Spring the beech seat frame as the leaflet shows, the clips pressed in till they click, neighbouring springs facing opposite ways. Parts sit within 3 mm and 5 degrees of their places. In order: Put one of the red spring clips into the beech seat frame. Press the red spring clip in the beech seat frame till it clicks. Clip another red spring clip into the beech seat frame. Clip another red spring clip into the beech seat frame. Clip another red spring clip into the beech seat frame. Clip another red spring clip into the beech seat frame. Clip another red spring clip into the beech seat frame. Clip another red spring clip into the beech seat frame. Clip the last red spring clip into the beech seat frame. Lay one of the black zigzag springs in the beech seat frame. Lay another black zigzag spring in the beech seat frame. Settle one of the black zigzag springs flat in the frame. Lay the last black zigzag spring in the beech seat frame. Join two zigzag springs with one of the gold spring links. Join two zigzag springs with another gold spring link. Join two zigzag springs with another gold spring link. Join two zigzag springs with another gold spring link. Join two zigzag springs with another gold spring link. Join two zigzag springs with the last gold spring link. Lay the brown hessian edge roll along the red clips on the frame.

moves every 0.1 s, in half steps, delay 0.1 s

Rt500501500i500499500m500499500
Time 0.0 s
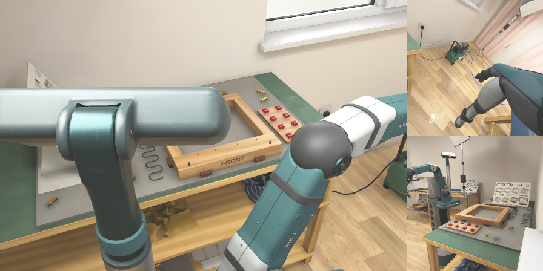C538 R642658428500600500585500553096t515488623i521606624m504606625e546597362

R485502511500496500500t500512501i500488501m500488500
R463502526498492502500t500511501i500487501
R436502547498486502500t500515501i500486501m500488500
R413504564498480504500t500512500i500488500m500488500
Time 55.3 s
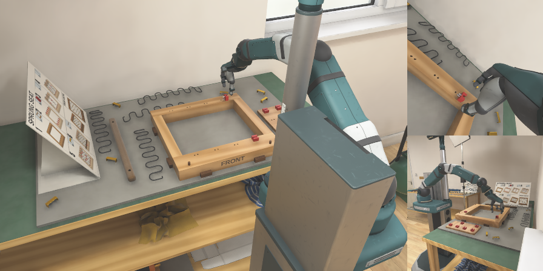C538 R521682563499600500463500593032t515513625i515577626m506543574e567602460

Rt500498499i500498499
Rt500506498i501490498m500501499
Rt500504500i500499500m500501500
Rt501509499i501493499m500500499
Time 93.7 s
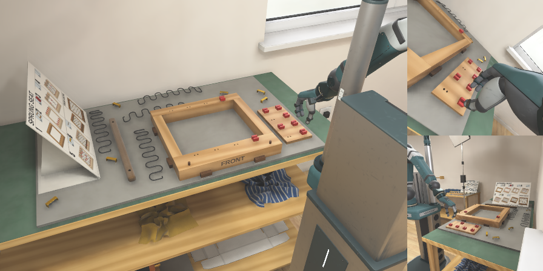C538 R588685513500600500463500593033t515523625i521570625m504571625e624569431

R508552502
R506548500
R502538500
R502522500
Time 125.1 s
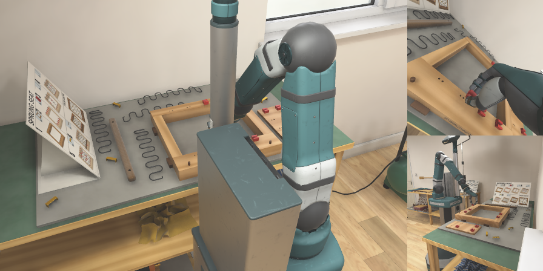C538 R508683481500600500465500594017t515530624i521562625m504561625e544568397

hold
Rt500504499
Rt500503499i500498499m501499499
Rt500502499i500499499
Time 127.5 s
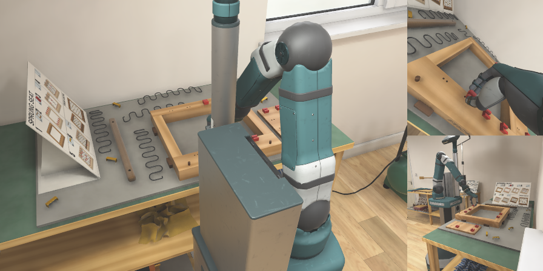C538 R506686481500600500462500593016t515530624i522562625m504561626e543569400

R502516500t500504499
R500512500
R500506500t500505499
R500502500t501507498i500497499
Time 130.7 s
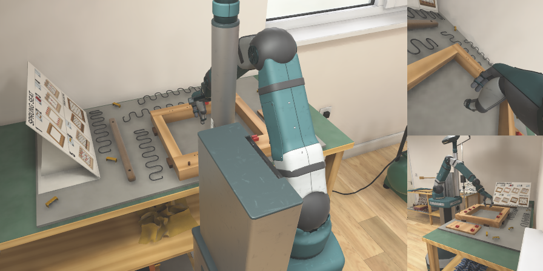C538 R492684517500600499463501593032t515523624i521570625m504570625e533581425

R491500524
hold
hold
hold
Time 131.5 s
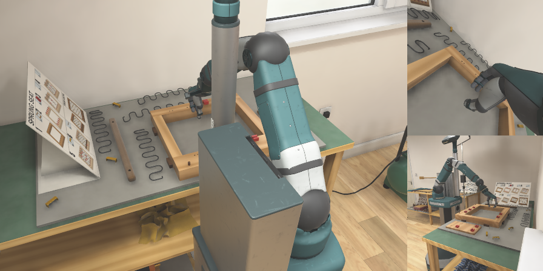C538 R490684524500600500463500593032t515523624i521570625m504570625e532584429

B544500500
B553500500
B561500499
B567500499
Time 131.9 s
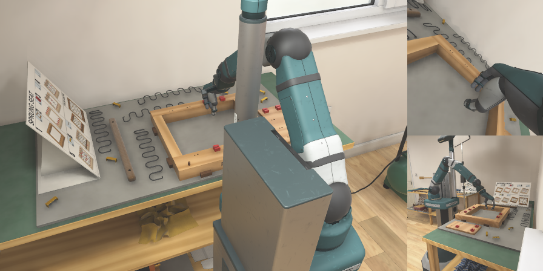C538 R506684530500600500463500593032t515523624i521570625m504570625e547584435

B569500499
B568500500
B565500500
B559500500
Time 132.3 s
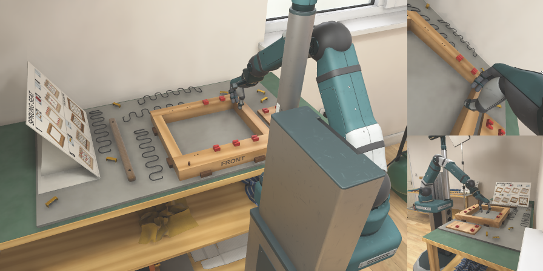C538 R532684540500600500463500593032t515523624i521570625m504570625e573584445

B552500500
B542500500
B530500500
B517500500
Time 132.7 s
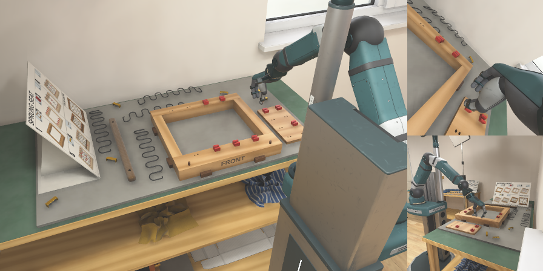C538 R552684548500600500463500593032t515523624i521570625m504570625e593584453

hold
hold
hold
hold
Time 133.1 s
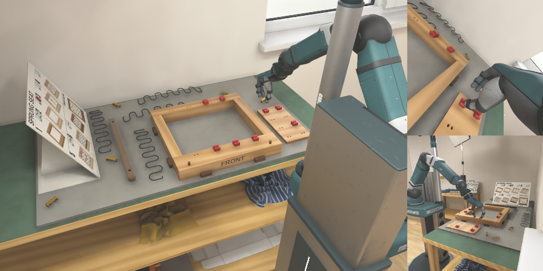C538 R556684549500600500463500593032t515523624i521570625m504570625e598584455

hold
hold
R506518502500502500500
R514538503
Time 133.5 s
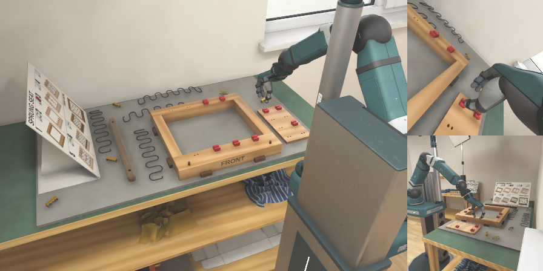C538 R556684549500600500463500593032t515523624i521570625m504570625e597584455

R516552503500504500500
R512554501
R508548502
R504538502
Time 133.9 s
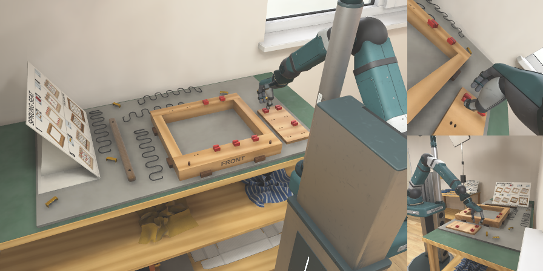C538 R559693550500600500465500594032t515523624i521570625m504570625e597588459

R502520500
hold
hold
hold
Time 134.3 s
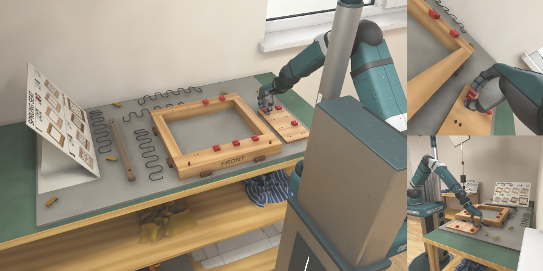C538 R559699550500600500465500594032t515523624i521570625m504570625e596590461

R500500500
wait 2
Rt500504500i501497500m500495500
hold
Rt500504500
Rt500504500i500497500m500495500
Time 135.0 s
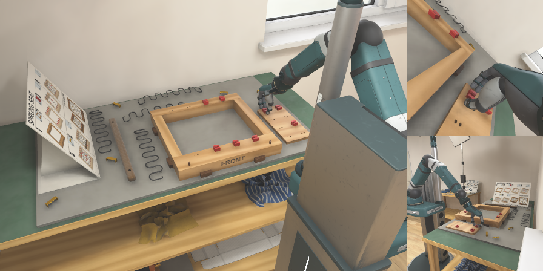C538 R559699550500600500465500594027t515526624i521568625m504567625e596590461

Rt500504500i500497500
Ri500497500
Rt500503500i500497500
Rt500502499i499500500
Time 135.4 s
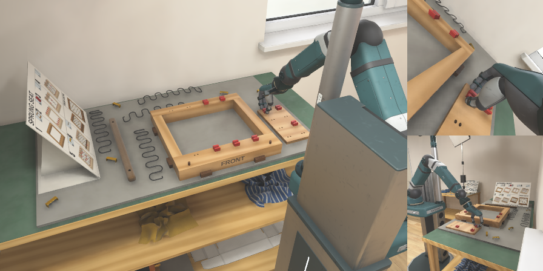C538 R559699550500600500465500594019t515530624i521565625m504563625e596590461

Rt500507498i499497499m500497499
Rt501513496i499493498m500495498
R500492500t501513496i500492498m500494498
R500476500i500492498m500494498
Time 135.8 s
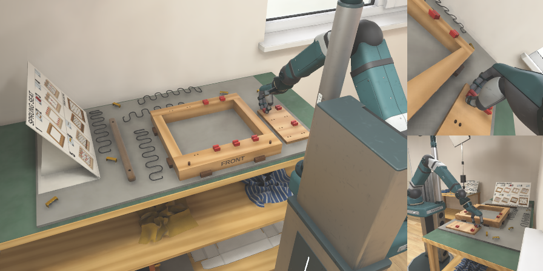C538 R559699550500600500465500594016t516532624i521564625m504562625e596590461

R500454502t501512497
R498438506
R489440529m501494498
R475458561t500512496
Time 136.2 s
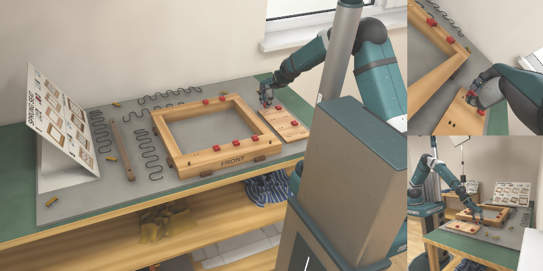C538 R559690551500600500465500594015t516532624i521563625m504562625e598587458

R466476586t500511497i500494498m501495498
R465488592t500510497
R470490580t500509497i500495498
R477492561t500508498i500496499m500496498
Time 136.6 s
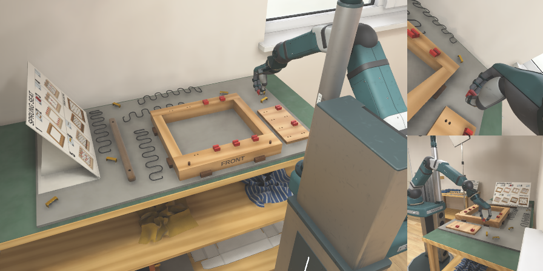C538 R553684566500600499465501594015t516532624i521563625m505562625e595595465

R486494537
R493498516t500510497i500495499m500495498
Rt500511497
Ri499494498
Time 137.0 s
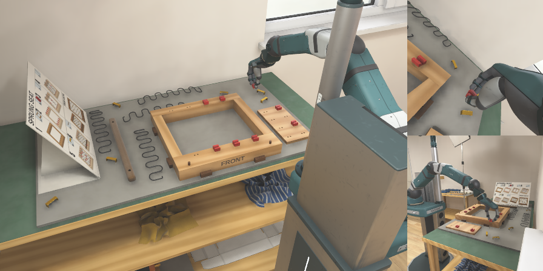C538 R550683575500600499465501594016t516532624i521563625m504562625e593602471

hold
B497500500
B489500500
B476500500
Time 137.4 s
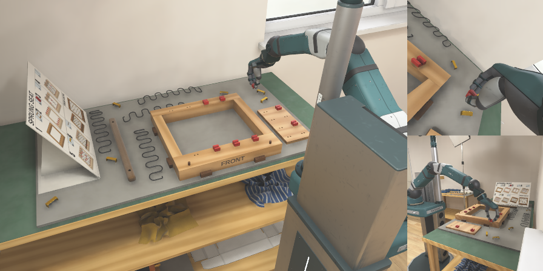C538 R550683575500600500465500594015t515532624i521563625m504562625e592602471

B462500500
R498498498 B450500500
B442500500
B436500500
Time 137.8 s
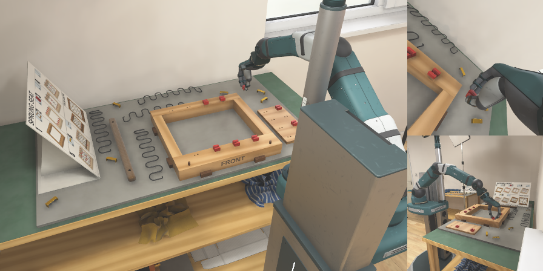C538 R537683570500600500465500594015t515532624i521563625m504562625e579602466

B433500500
B432500499
B435500499
B440500500
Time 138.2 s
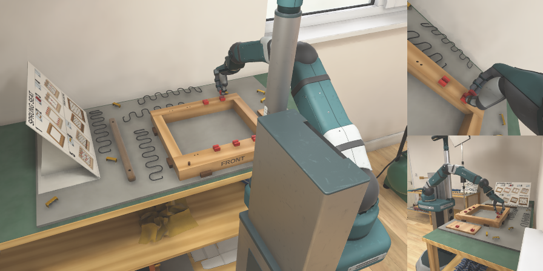C538 R512683560500600500465500594015t515532624i521563625m504562625e555602456

B448500500
B459500500
B471500500
B485500500
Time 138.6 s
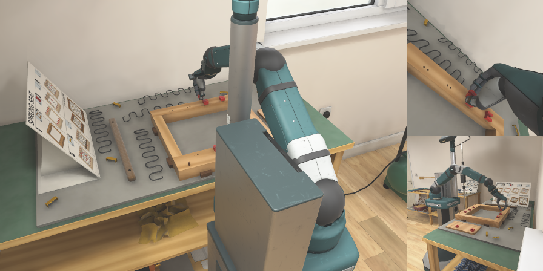C538 R491683552500600500465500594015t515532624i521563625m504562625e534602448

hold
R502500500
hold
hold
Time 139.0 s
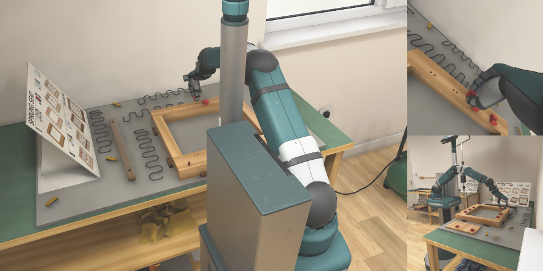C538 R489683551500600500465500594015t515532624i521563625m504562625e531602447

hold
hold
R482506493500494498500
R465514486502488496500
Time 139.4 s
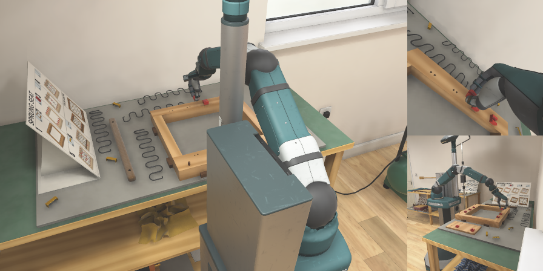C538 R488683551500600500465500594015t515532624i521563625m504562625e531602447

R459516484502488496500t499510497i501495499
R467512488500490498500
R480508493500494498500
hold
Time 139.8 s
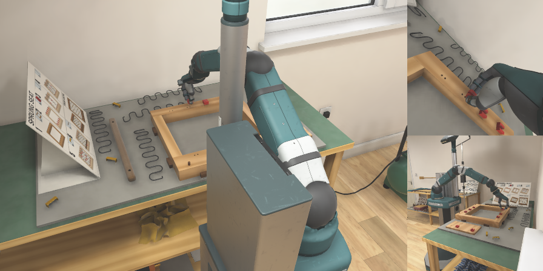C538 R482686548502600501458500591016t515532624i522563625m504562625e528603447

Rt500509498i499496499
R500498498
Rt500508498
hold
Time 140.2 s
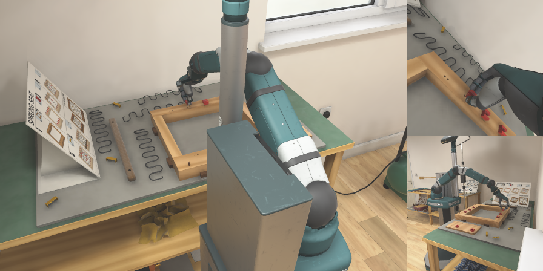C538 R480686548503600501457501590016t515532624i521563625m504562625e527604447

Rt500507498i500497499m500495498
hold
Rt500506498m500496498
Ri500498500m500496499
Rt500507498i500497499
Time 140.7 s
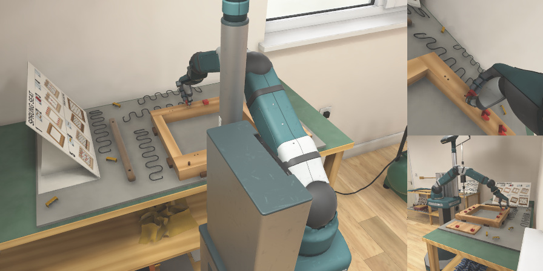C538 R480686548503600501457501590016t515531624i521563625m504562625e527604447

R500504500502502502500t500509498i500496499
R500510500502502504500m500495498
R500514498502502504500
R500514498
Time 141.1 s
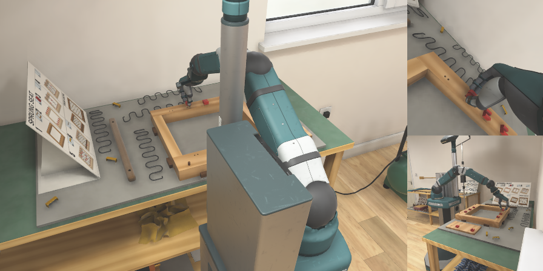C538 R480688548501600502458499591016t515532624i521563625m504562626e527604447

R500508500t500508498i500497499
R500502500500500500500t500507498
Rt500506498i500498499
Rm500496499
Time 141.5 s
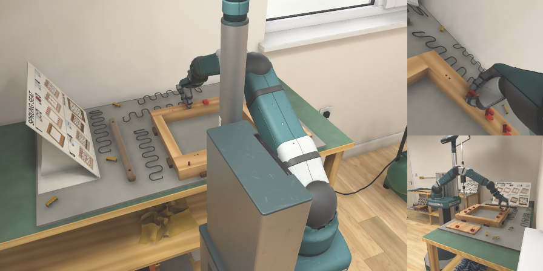C538 R480689548501600502459498591016t515531624i521563625m504562625e527604447

R500500500t500509498i500496499m500495498
R500506500t501517494i499491497m500493497
R500510500t503526490i499485495m501490495
R500512500500498498500
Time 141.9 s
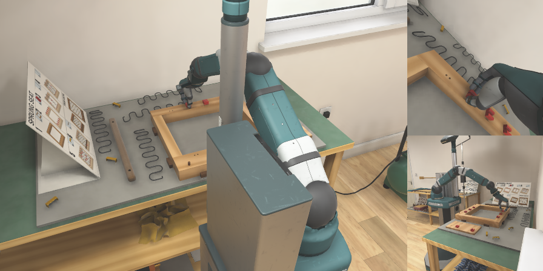C538 R480690548501600502459498591015t515532624i521563625m504561625e527604447

R500512500m501490496
Rm500490496
hold
hold
Rt501513496i500493498m501495498
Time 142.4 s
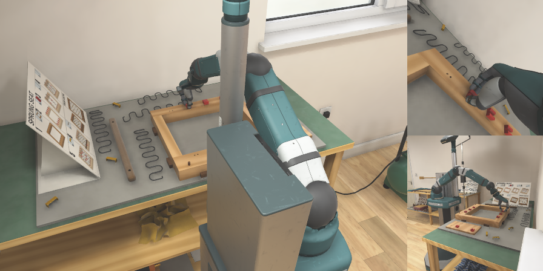C538 R480691548502600502458498591014t515532624i521562624m504561625e527605447

R500504500t501500500i500500501m501500500
R500502500t500498500i500502500m500502500
R500498500t500496500i500504500m500504500
R500486498t500493500i500508500m500509500
R502472494t500492500i500509500
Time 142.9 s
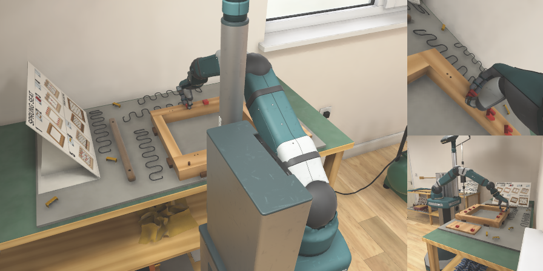C538 R480690548502600502458499591020t515529624i522565625m504564625e527605447

R511466473t500495500i500504500m500505500
R521470447
R530480420
R535492404498502502500
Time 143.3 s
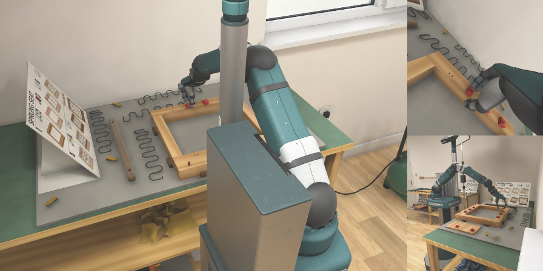C538 R483684541501600503458498591033t515523624i522571625m504570625e529598443

R539498398
R541500398
R541500398496500500500
R539502398
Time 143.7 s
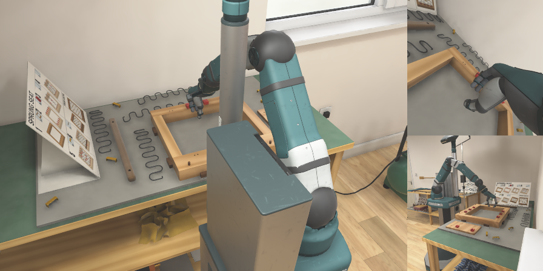C538 R491684520500600502459498591033t515523624i522570625m504570625e534584429

R537502400
R535502406496502500500
R530500424
R521500447
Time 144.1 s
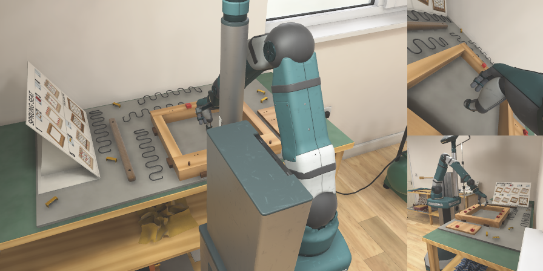C538 R498684501500600501460499591033t515523624i522570625m504570625e540575416

R511502471
hold
hold
hold
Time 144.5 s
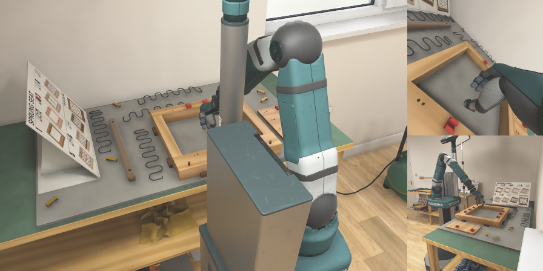C538 R500684495500600500460500591033t515523624i522570625m504570625e542572411

B502500500
B510500500
B522500500
B534500500
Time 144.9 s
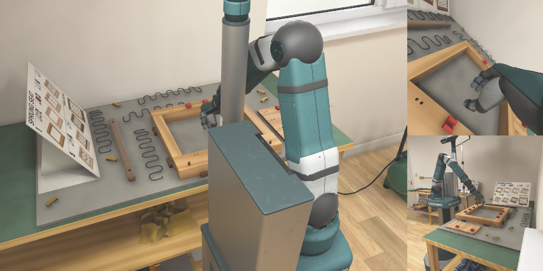C538 R502684496500600500459500591033t515523624i522570625m504570625e543572412

B544500500
B553500500
B560500501
B566500501
